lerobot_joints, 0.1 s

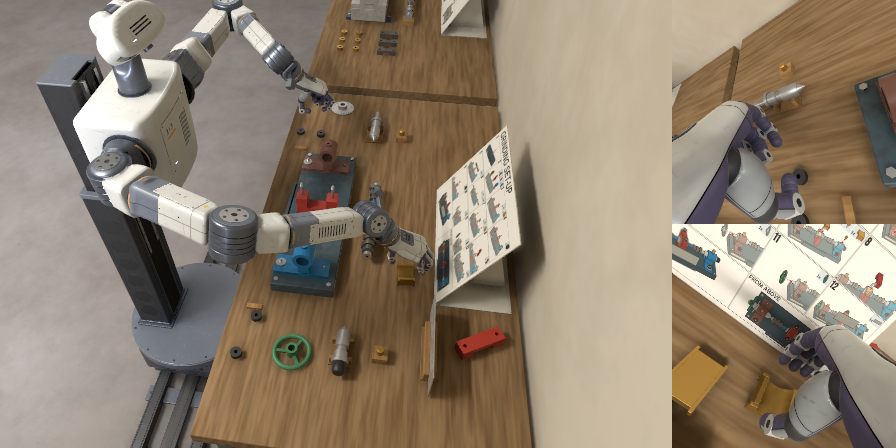R joints 94 27 -111 63 -97 40 -138, 749 -155 58, -1 11 -99, 99 10 0, 58, tips 14 10 125, 21 83 126, 4 84 125, -13 84 122, -27 83 111. L joints 120 85 -119 138 56 -78 77, 430 343 131, 0 -1 -100, -94 -34 0, 19, tips 17 -23 107, 17 -71 108, 6 -43 75, -10 -40 66, -21 -39 59. Torso joints 639. Base. Camera 689 -1043 1145, -9 67 -74, 99 14 0
{"right_j1.pos": 93.6, "right_j2.pos": 26.6, "right_j3.pos": -110.9, "right_j4.pos": 63.3, "right_j5.pos": -97.4, "right_j6.pos": 40.3, "right_j7.pos": -138.4, "right_grip.pos": 61, "right_thumb_x.pos": 14.4, "right_thumb_y.pos": 10.0, "right_thumb_z.pos": 124.7, "right_index_x.pos": 20.9, "right_index_y.pos": 83.4, "right_index_z.pos": 125.5, "right_middle_x.pos": 3.9, "right_middle_y.pos": 83.5, "right_middle_z.pos": 125.5, "right_ring_x.pos": -12.6, "right_ring_y.pos": 83.9, "right_ring_z.pos": 121.9, "right_little_x.pos": -26.8, "right_little_y.pos": 82.6, "right_little_z.pos": 110.9, "left_j1.pos": 119.9, "left_j2.pos": 85.1, "left_j3.pos": -119.3, "left_j4.pos": 137.9, "left_j5.pos": 56.4, "left_j6.pos": -78.0, "left_j7.pos": 76.6, "left_grip.pos": 20, "left_thumb_x.pos": 17.0, "left_thumb_y.pos": -22.9, "left_thumb_z.pos": 106.7, "left_index_x.pos": 16.9, "left_index_y.pos": -70.6, "left_index_z.pos": 107.9, "left_middle_x.pos": 6.3, "left_middle_y.pos": -43.4, "left_middle_z.pos": 74.6, "left_ring_x.pos": -9.8, "left_ring_y.pos": -40.3, "left_ring_z.pos": 65.6, "left_little_x.pos": -20.9, "left_little_y.pos": -39.3, "left_little_z.pos": 59.1, "t1.pos": 639.2, "forward.pos": 0.0, "left.pos": 0.0, "turn_left.pos": 0.0}

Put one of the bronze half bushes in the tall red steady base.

{"right_j1.pos": 93.3, "right_j2.pos": 26.8, "right_j3.pos": -111.1, "right_j4.pos": 63.7, "right_j5.pos": -98.2, "right_j6.pos": 39.5, "right_j7.pos": -137.5, "right_grip.pos": 61, "right_thumb_x.pos": 14.5, "right_thumb_y.pos": 9.9, "right_thumb_z.pos": 124.7, "right_index_x.pos": 20.9, "right_index_y.pos": 83.9, "right_index_z.pos": 125.7, "right_middle_x.pos": 3.9, "right_middle_y.pos": 83.5, "right_middle_z.pos": 125.5, "right_ring_x.pos": -12.6, "right_ring_y.pos": 83.8, "right_ring_z.pos": 121.8, "right_little_x.pos": -27.6, "right_little_y.pos": 85.9, "right_little_z.pos": 108.8, "left_j1.pos": 119.9, "left_j2.pos": 85.2, "left_j3.pos": -119.4, "left_j4.pos": 137.9, "left_j5.pos": 56.4, "left_j6.pos": -77.9, "left_j7.pos": 76.5, "left_grip.pos": 20, "left_thumb_x.pos": 16.9, "left_thumb_y.pos": -22.9, "left_thumb_z.pos": 106.9, "left_index_x.pos": 16.7, "left_index_y.pos": -70.7, "left_index_z.pos": 108.0, "left_middle_x.pos": 6.3, "left_middle_y.pos": -43.5, "left_middle_z.pos": 73.8, "left_ring_x.pos": -9.9, "left_ring_y.pos": -40.1, "left_ring_z.pos": 65.5, "left_little_x.pos": -20.6, "left_little_y.pos": -39.3, "left_little_z.pos": 59.1, "t1.pos": 639.2, "forward.pos": 0.0, "left.pos": 0.0, "turn_left.pos": 0.0}
